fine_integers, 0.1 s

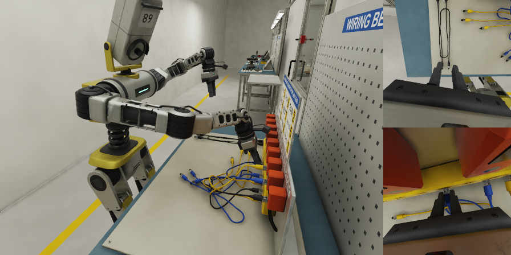R 593 40 66, 45 0 -89, -1 -100 0, 14. L 329 339 262, 19 -4 -98, -21 -98 0, 24. Base. Camera 553 -764 530, -27 88 -38, 95 30 0
59296,3972,6632,30522,-86,7298,1397,32902,33905,26225,30881,-3356,3039,2434,0,0,0

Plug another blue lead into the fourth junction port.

60039,3921,6611,30488,-83,7615,1169,33085,33958,26135,30877,-3353,3005,2434,10,5,1
